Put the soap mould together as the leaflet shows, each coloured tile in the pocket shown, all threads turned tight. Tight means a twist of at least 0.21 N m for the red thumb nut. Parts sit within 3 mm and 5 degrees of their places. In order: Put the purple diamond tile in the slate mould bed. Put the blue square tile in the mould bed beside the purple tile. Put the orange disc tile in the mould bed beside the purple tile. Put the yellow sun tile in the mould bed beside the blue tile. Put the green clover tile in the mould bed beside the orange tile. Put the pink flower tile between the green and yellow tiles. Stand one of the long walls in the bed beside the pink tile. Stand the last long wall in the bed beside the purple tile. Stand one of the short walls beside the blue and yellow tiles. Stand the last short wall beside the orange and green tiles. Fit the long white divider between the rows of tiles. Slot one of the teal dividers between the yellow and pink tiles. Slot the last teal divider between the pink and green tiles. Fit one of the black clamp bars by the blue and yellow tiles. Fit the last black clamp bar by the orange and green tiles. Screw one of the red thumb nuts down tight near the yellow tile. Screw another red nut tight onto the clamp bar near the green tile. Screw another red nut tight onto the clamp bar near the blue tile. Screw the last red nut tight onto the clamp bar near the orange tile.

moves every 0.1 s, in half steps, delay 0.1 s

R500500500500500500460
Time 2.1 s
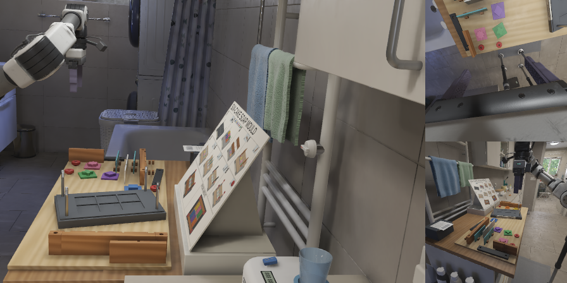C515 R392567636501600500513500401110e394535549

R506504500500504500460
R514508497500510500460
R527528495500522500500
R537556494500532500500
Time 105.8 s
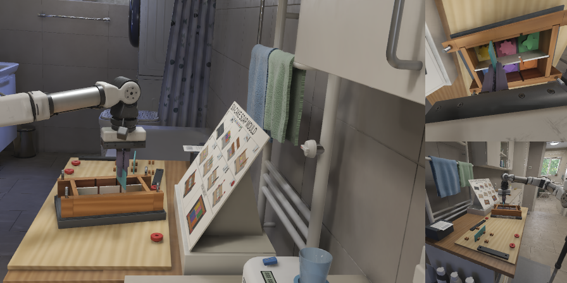C515 R445612559499600504407501463003e369565510

R500504500
R500506500
R500510500
R500516500
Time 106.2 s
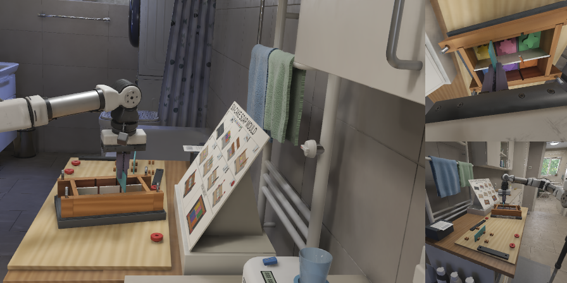C515 R445613559497600509407501463003e369568509

R500522500
R500532500
R500540500
R500542500
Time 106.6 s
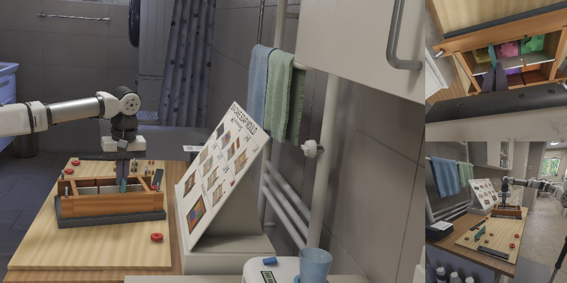C515 R445619559497600509407501463003e369571508

R500538500
R500528500
R500516500
hold
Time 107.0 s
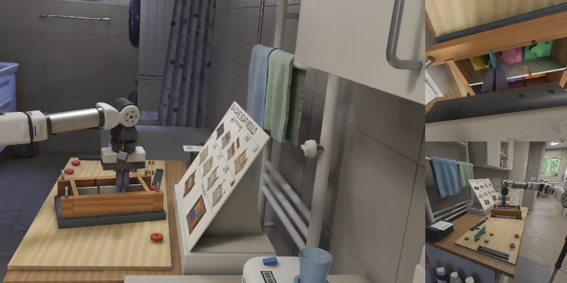C515 R445626559497600509407501463003e368574508

hold
R500504500500500500510
hold
hold
hold
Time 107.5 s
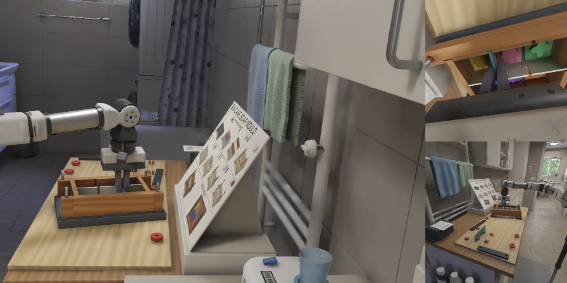C515 R445626559498600509407501463012e368575508

hold
hold
R501488501500502500505
R500468506
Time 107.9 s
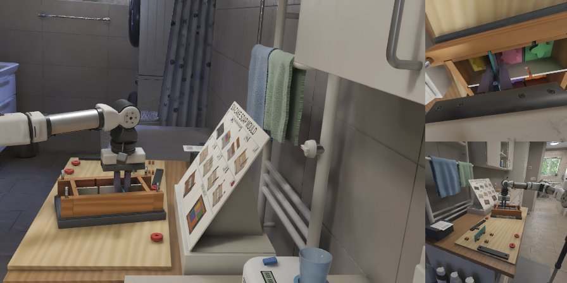C515 R445626559498600509407501463018e368575508

R500452511
R497448520
R497452528499502501500
R498460540
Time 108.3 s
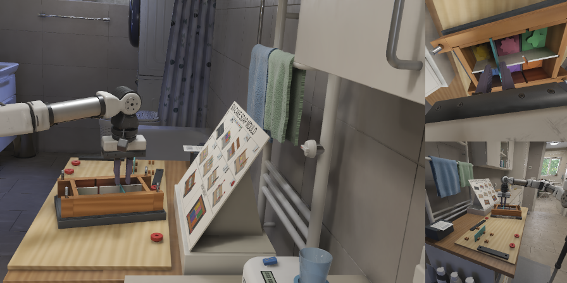C515 R445617562498600509407501464018e369570509

R498470551497504500500
R495480562497506500500
R495488571
R494494578499506499500
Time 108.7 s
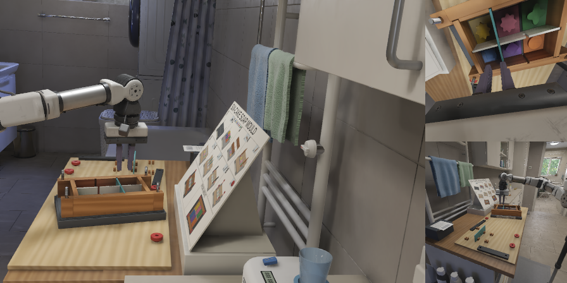C515 R444611573498600507406500467018e374566513

R493502591499508499500
R491508603497508500500
R491512612497508500500e559500552
R491512615497508500500
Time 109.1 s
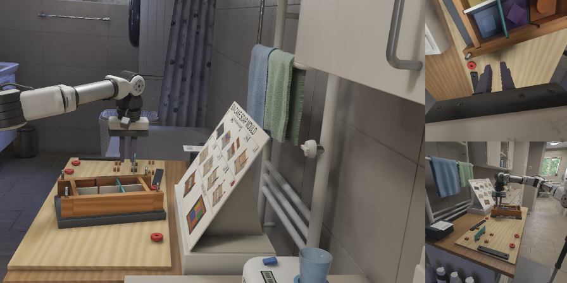C515 R443611593499600506404500472018e383563520

R491512615497508500500
R493512613496508499500
R491512615497508497500
R491514615499508499500
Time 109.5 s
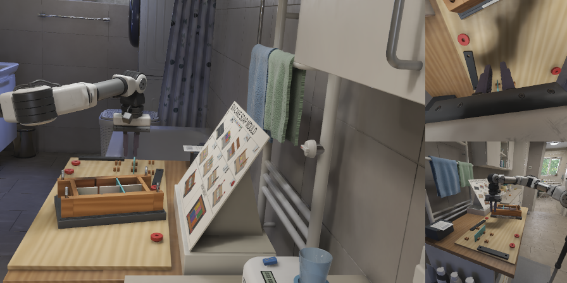C515 R441614617499600503402500478018e396562534

R493516613499508499500
R493518613499508499500
R494520606497508497500
R494526592499508499500
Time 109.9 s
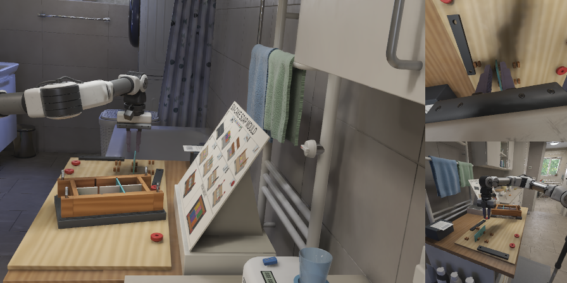C515 R440617641500600502401501484018e406561552

R495528571499506499500
R495530545
R499522524
hold
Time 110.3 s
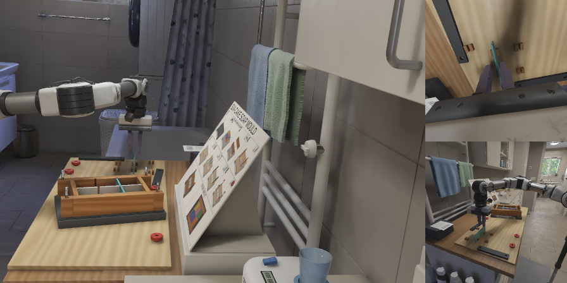C515 R439623654501600500401501487018e411563566

hold
R500500500
hold
R499510501
R499526499
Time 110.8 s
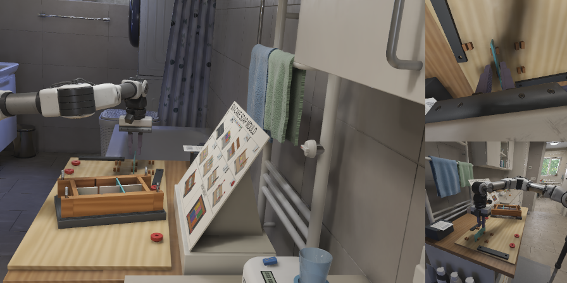C515 R439624655501600500401501487018e411564567

R500538500
R500540500
R500532500
hold
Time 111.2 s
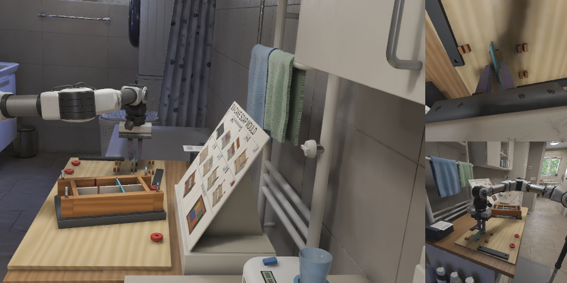C515 R439631655501600500401501487018e412567567

hold
hold
R500500500500500500482
hold
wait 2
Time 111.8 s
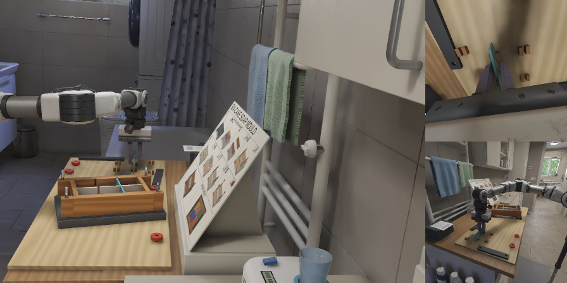C515 R439633654501600500401501487018e412568567

hold
hold
hold
hold
R500482500
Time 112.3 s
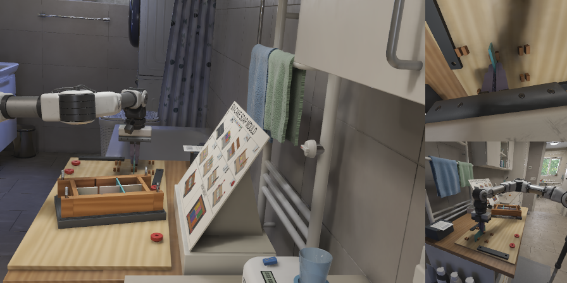C515 R439633654501600500401501487003e412568567

R500466500
R499458493
R498460482
R498462465500498500500
